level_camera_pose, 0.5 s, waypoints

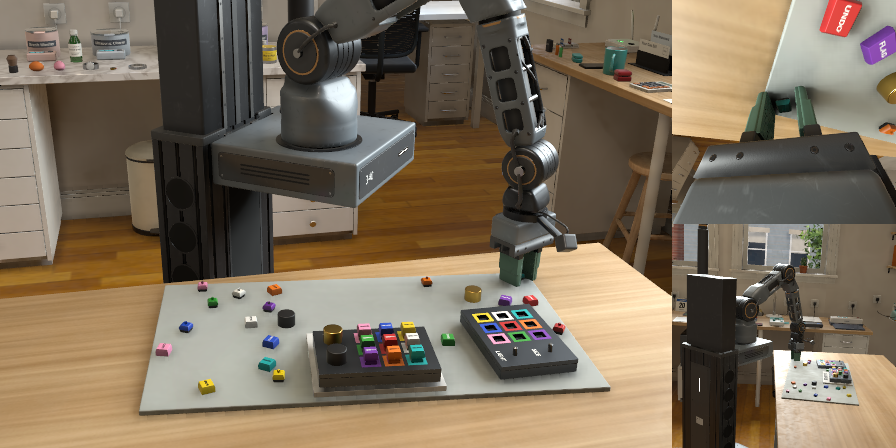R 307 572 1179, 0 100 0, -80 0 -60, 28. Base. Camera 1392, 0 38 92, 100 -1 0
R577643545500600500420500440028 B500500500

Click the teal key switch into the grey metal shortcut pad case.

R577642545500600500420500439000
